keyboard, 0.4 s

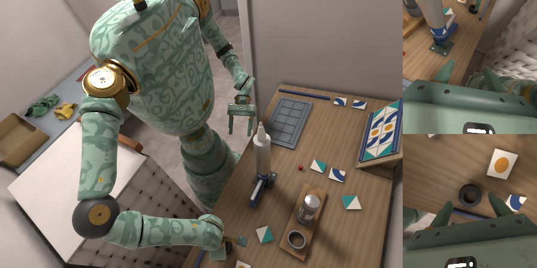R -143 798 118, 0 100 0, 5 0 -100, 83. L -24 703 525, -25 65 -72, -95 0 33, 68. Base. Camera 843, -21 77 60, 96 27 0

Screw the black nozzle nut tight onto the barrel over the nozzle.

R> f20 x30
